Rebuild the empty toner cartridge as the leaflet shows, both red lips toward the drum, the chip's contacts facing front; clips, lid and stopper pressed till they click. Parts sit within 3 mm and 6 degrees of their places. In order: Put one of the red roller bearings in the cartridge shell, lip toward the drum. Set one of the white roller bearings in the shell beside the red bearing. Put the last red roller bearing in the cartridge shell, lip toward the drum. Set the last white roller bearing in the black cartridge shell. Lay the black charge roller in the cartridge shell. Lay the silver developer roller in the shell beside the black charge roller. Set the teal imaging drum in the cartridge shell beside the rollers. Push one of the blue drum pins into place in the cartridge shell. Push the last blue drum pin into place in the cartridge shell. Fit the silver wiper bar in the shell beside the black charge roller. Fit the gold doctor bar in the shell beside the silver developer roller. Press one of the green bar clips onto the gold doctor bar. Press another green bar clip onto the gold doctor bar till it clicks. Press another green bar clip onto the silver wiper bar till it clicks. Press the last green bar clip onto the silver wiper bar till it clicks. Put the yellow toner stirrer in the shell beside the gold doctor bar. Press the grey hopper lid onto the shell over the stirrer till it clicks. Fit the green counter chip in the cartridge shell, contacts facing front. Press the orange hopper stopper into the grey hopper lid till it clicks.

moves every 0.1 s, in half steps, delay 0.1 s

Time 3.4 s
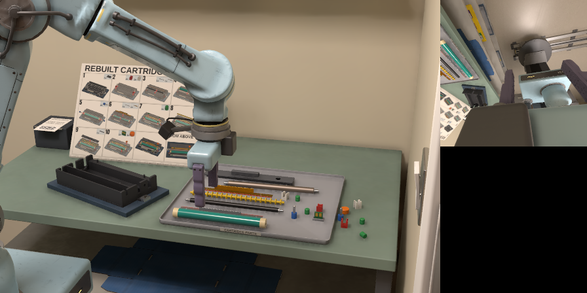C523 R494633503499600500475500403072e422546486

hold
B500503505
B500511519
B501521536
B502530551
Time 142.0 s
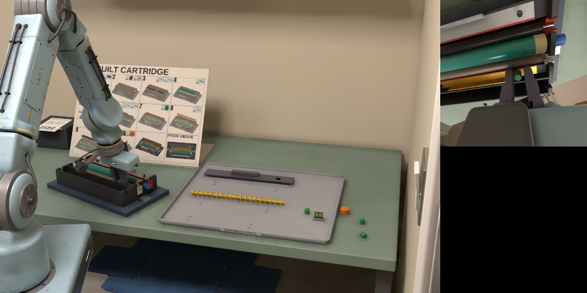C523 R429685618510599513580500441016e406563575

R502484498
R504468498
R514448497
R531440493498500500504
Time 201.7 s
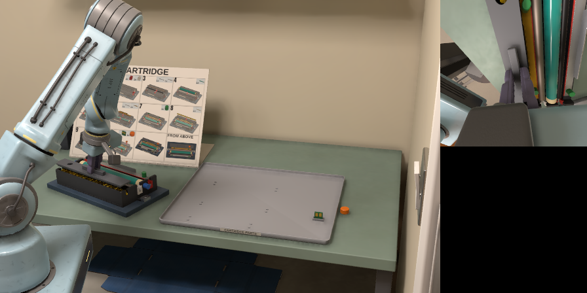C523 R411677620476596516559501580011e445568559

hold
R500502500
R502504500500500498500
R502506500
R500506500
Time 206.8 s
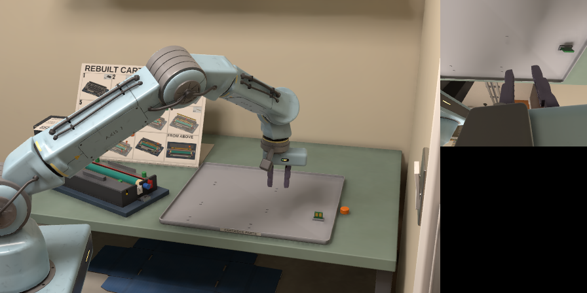C523 R531676591495600503599505491028e477590538

R592518479496524496500
R580524480498520496500
R553530489498512496500
R528530495498506498500
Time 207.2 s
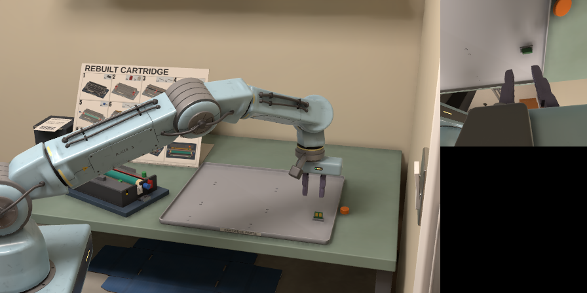C523 R551682586498600500596502474028e484611544

R510518499500502498500
hold
hold
hold
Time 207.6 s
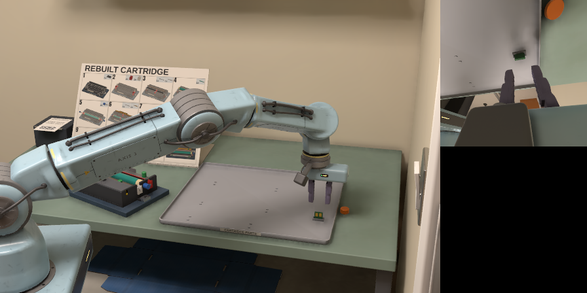C523 R553684586499600500596501473028e485613545

R500518500500502500500
R500536500
R502540498
R504532498
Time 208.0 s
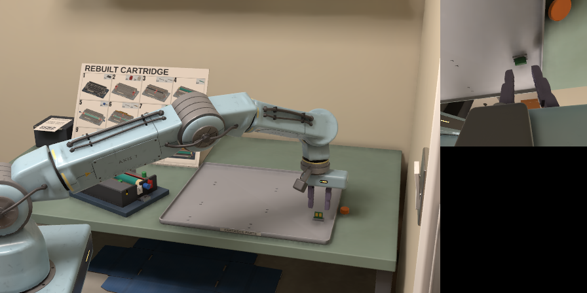C523 R553689586499600500596501472028e485615545

R504526498
R504520500
R502508500
R500504500
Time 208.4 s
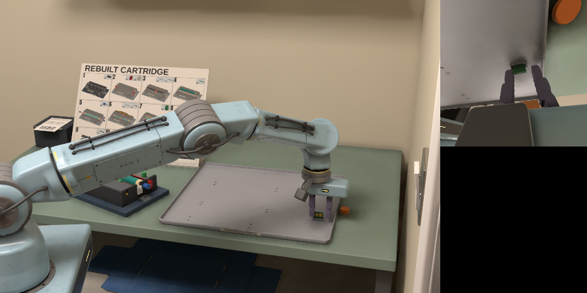C523 R553694585499600500596501472028e486620545

hold
R500500500500500500487
hold
hold
hold
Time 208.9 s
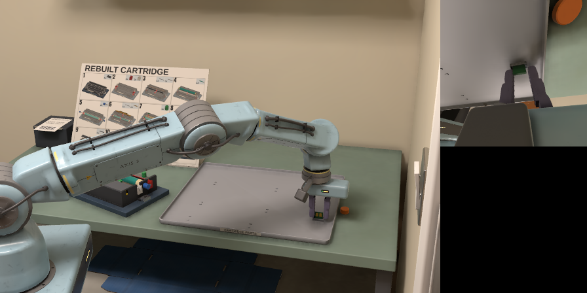C523 R553694585499600500596501472019e486620545

hold
R500500500500500500494
hold
hold
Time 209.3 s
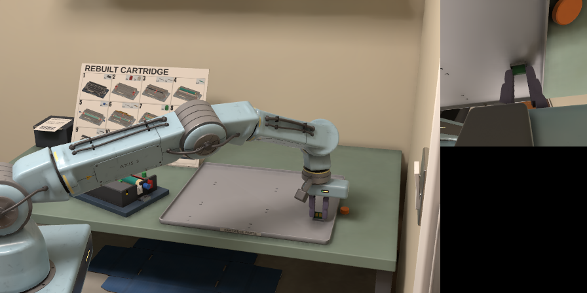C523 R553694585499600500596501472019e486620545

R500478500
R496456502500498500500
R471444515500484500500e489444489
R445444529500468500500
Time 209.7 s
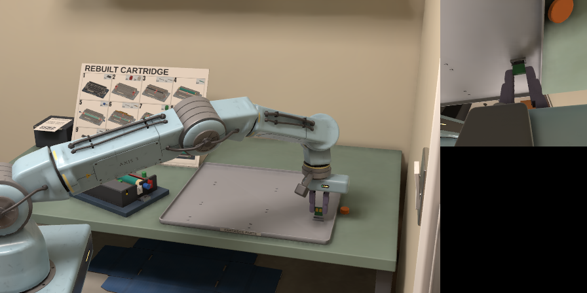C523 R552688586499600500597501474019e485613544

R420458542500454500500
R399476552498442500500
R391490557498438500500
R391494559500438500500
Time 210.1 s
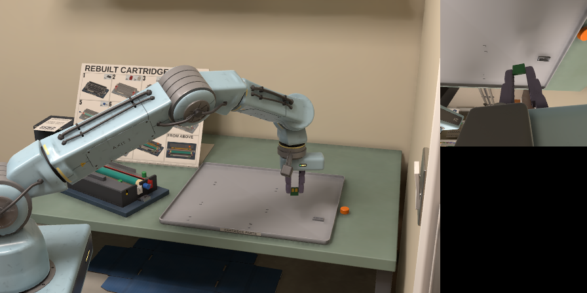C523 R536680594499600499600501506019e480599543

R393496557500438502500
R389496559500436502500
R391498557500438502500
R391498557500438500500e476480520
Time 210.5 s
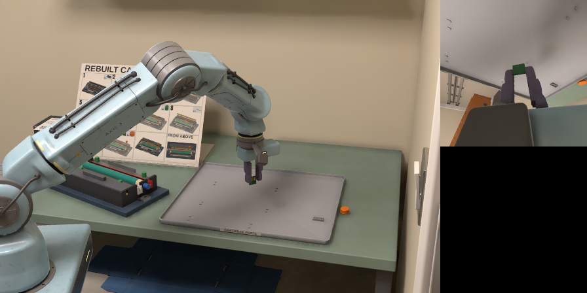C523 R509679609499600499582501558019e471587548

R393496557500438500500e476484524
R391496559500438502500
R389498559500436502500
R393498557500438500500
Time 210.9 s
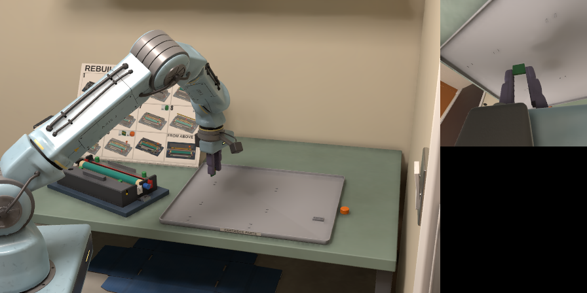C523 R485678621499600499545501589019e465584555

R393496557500438500500
R391496559500438502500
R391496559500438502500
R393498557500438500500
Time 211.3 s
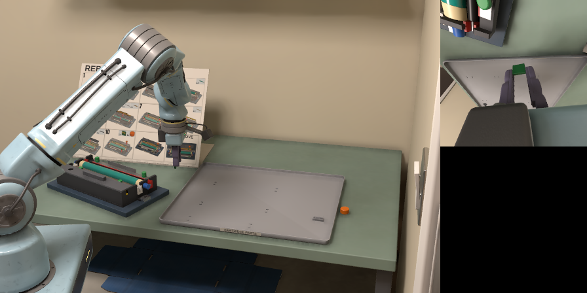C523 R461677634499600499499501600019e458584565

R391498557500438500500
R391496559500438500500
R391498559500436502500e461524556
R391500557500438502500e459528556
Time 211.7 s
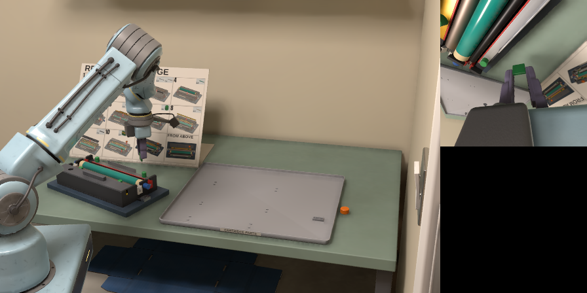C523 R440677645500600499458501591019e451586574

R406508549500446500500
R420516542500454500500
R449524529500470500500
R477526514502486500500
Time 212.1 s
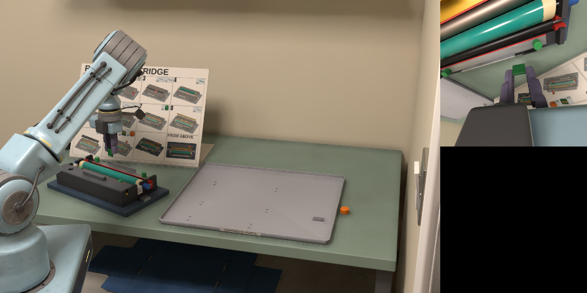C523 R418678656500600498424501565019e441592586

R492518505
hold
hold
hold
